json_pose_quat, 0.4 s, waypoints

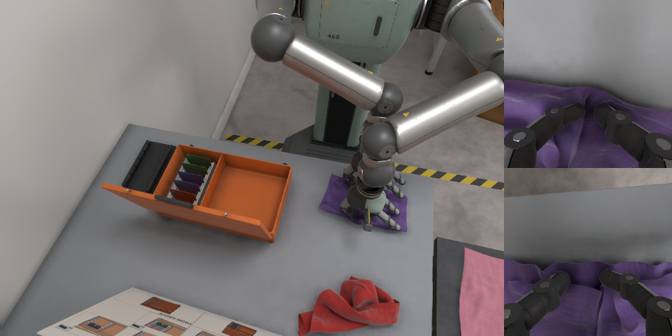R 481 112 21, 2 3 -100, -1 100 3, 27, tips 0 -26 146, 23 103 129, 0 19 147, -23 103 129. L 579 114 18, -2 1 -100, 6 -100 -1, 7, tips 0 15 144, 23 -100 132, 0 -10 145, -23 -98 134. Base. Camera 1040 26 896, -51 -23 -83, -29 95 -9
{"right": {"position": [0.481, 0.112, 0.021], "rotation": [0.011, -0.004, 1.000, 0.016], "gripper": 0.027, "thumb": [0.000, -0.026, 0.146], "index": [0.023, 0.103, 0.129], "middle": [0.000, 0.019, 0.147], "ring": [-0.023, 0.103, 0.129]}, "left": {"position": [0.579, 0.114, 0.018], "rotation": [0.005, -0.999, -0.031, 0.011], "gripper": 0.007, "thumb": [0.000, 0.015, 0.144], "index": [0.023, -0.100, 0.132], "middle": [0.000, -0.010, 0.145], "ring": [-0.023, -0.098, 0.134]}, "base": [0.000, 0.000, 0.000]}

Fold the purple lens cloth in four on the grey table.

{"right": {"position": [0.479, 0.113, 0.028], "rotation": [0.011, 0.012, 1.000, 0.016], "gripper": 0.051, "thumb": [0.000, -0.036, 0.145], "middle": [0.000, 0.035, 0.147]}, "left": {"position": [0.579, 0.116, 0.015], "rotation": [0.008, -0.999, -0.031, 0.012], "gripper": 0.000, "thumb": [0.000, -0.007, 0.135], "index": [0.023, -0.090, 0.140], "middle": [0.000, 0.016, 0.131], "ring": [-0.023, -0.092, 0.138]}, "base": [0.000, 0.000, 0.001]}
